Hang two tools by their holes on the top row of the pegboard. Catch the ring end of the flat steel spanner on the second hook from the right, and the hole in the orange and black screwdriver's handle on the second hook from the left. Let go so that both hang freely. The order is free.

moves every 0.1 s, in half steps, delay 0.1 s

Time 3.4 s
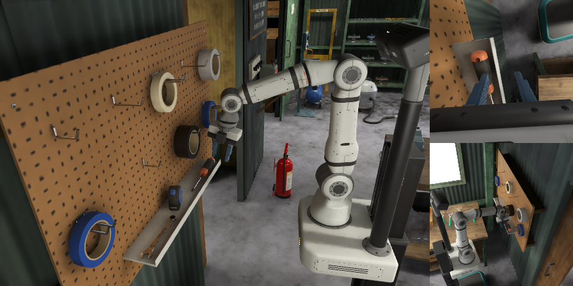C528 R496649503480598509591522465042e598570493

R457500511
R476498509
hold
hold
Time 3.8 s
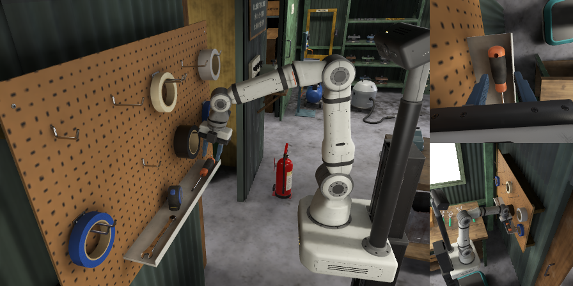C528 R488649505480598509592522468042e590571494

hold
R493512503
R489522506500498500500
R486530507
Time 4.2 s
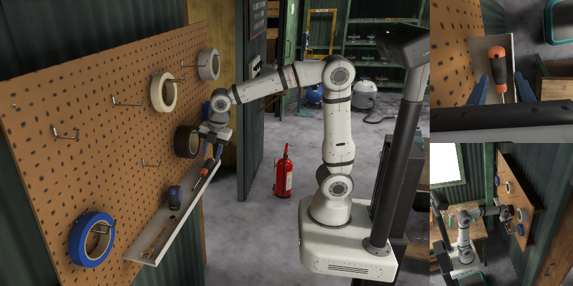C528 R488650505480598509592522468042e590571494

R489530506500500500493
R491528504
R493524503
R493514505
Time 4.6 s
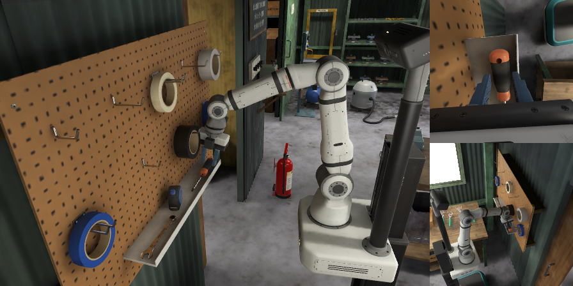C528 R485656506480598509592522469035e586572494

R491506504
R493506503
R496514501
R498518500
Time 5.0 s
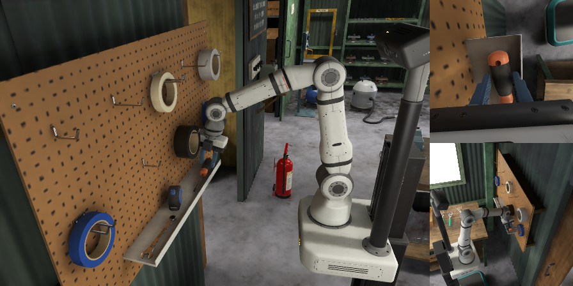C528 R484658507480598509592522469035e584572495

R500518500
hold
hold
R500502500498500500493
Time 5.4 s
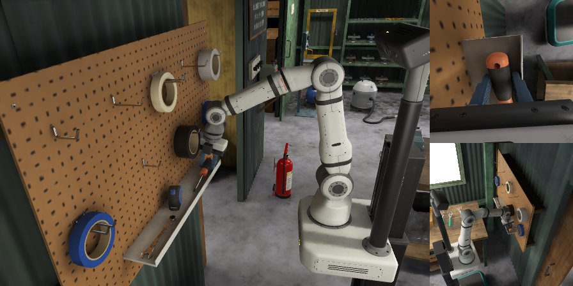C528 R484661507480598509592522469035e582572495

hold
R500502500500500500500
hold
R500500500
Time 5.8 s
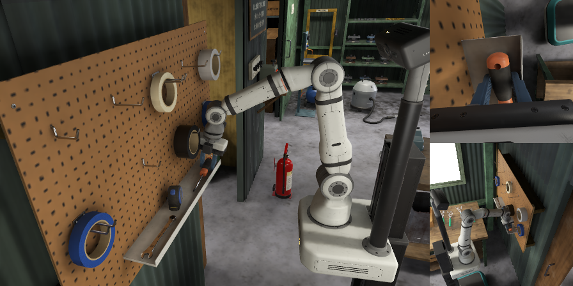C528 R484661507480598508592522469032e582572495

R502490502500500500493
R505482505504500501504
R508482518515500499500
R510490531527502498500
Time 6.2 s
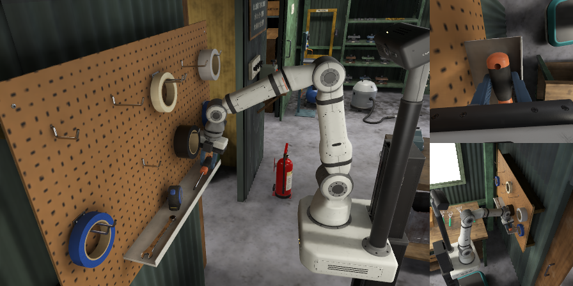C528 R484659508480597510592522469032e583572495

R509496535531504499500
R510500531531506501500
R514500532531506501500
R512500531533508499500
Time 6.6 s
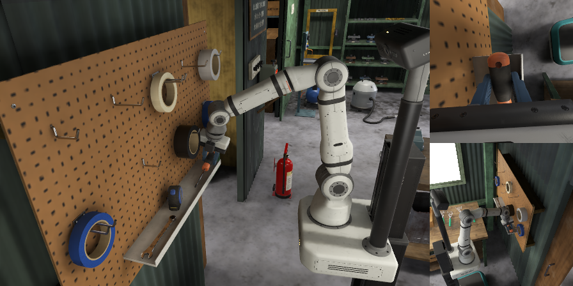C528 R486658514480594529591528471032e585572494

R512498531535510497500
R510498529540510496500
R512498529542512493500
R511498527541512492500
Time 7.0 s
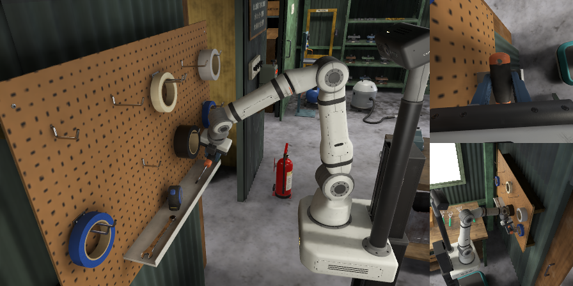C528 R489657520483585551590535472032e584572493

R516486522530508494500
R526474512
R551464493
R569464474
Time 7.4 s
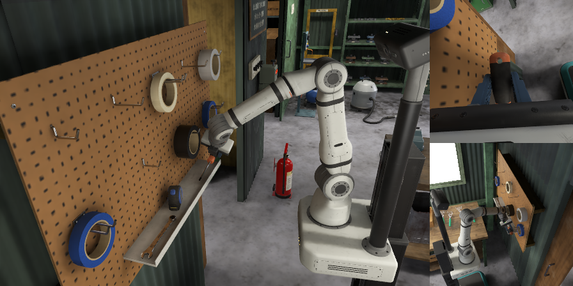C528 R493653523488576564589536474032e583572492

R568470470
R550480478498502498504
R525492489498502498500
hold
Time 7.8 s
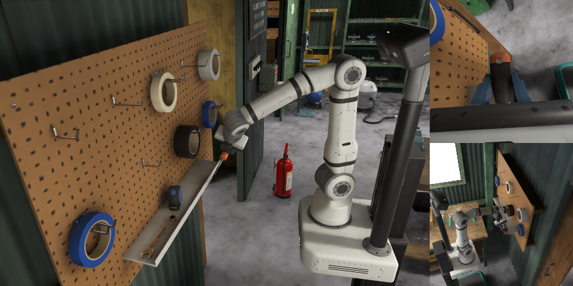C528 R505648518489576564589536473032e596571493

hold
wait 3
R499488487502494500500
R495476474504486499500
R493460456507476497500
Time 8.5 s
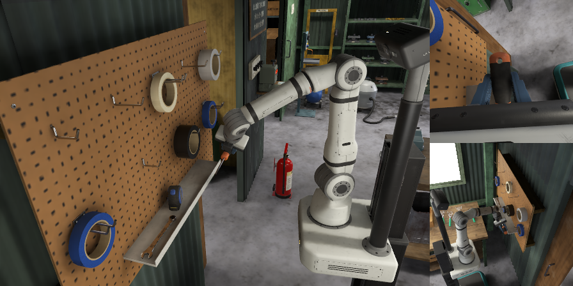C528 R505648517488576564590536474031e598571493

R490450441509470496500
R486444432511466496500
R485440429513464497500
R482440431513464495500
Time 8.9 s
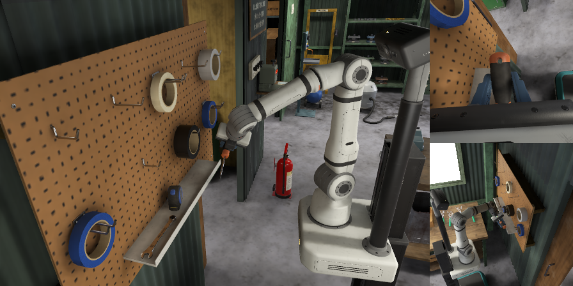C528 R503638506477572566594534495031e602570493

R480440430513464495500
R478440430511464494500
R478440430511462496500
R478440430513462497500
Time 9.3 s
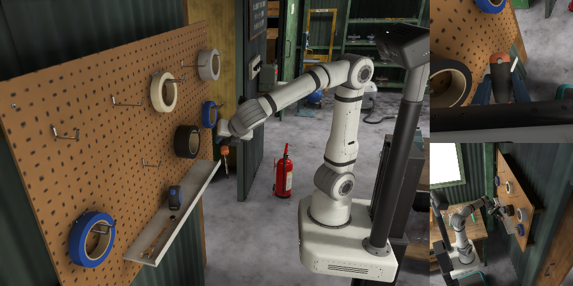C528 R499626492463567565593530522031e603570494

R478440430513464497500
R475440429513464495500
R475440429511462494500
R474440431511462494500
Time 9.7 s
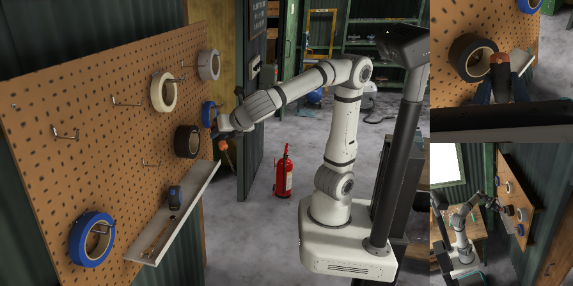C528 R495613477449562559584524548031e602570494

R474440431511464496500
R473442429513464497500
R473442429513462497500
R475440429513462497500
